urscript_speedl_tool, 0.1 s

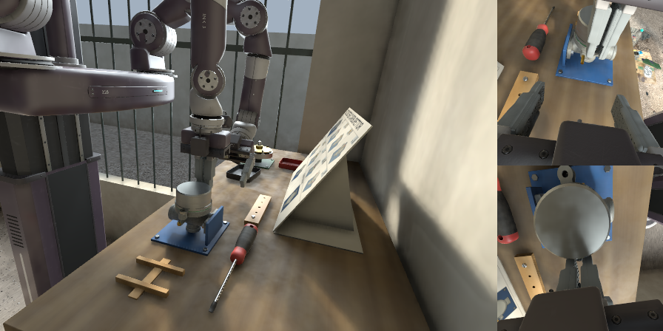R -79 232 534, 0 100 0, -98 0 20, 8. L -41 244 614, -22 55 -80, -96 0 27, 90. Base. Camera 325, 3 32 95, 100 -9 0

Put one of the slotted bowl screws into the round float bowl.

speedl(in_tool([0.000, 0.000, 0.000, 0.00, 0.00, 0.00]), a=5) # right
rq_move(239) # right
speedl(in_tool([0.000, 0.000, 0.000, 0.00, 0.00, 0.00]), a=5) # left
rq_move(11) # left
set_base([0.000, 0.000, 0.00])
